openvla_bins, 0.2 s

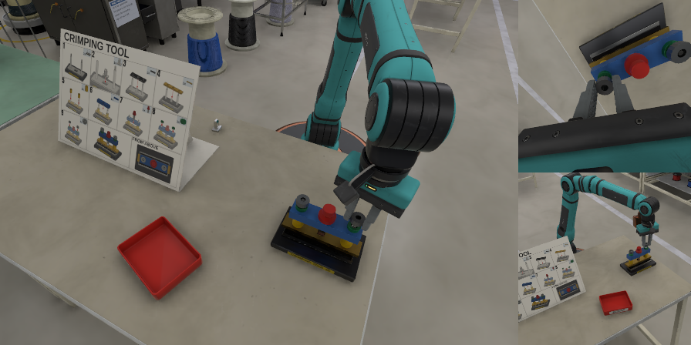R 179 82 526, -2 69 73, -79 -46 41, 24. Base. Camera 564, 3 -69 -73

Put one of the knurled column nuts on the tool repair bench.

128 124 124 128 128 128 0 128 128 128
